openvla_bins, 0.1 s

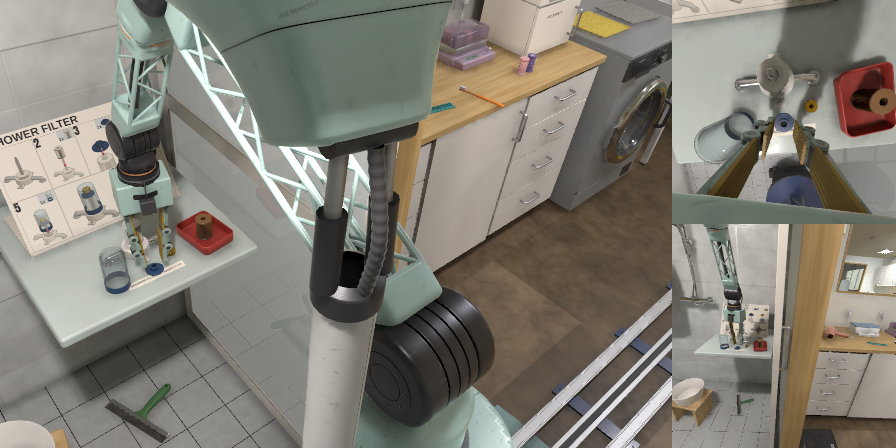R -448 73 1513, -7 76 64, 89 -24 39, 38. Base. Camera 1116, 7 -76 -64

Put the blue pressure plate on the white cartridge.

128 128 128 128 128 128 55 128 128 128
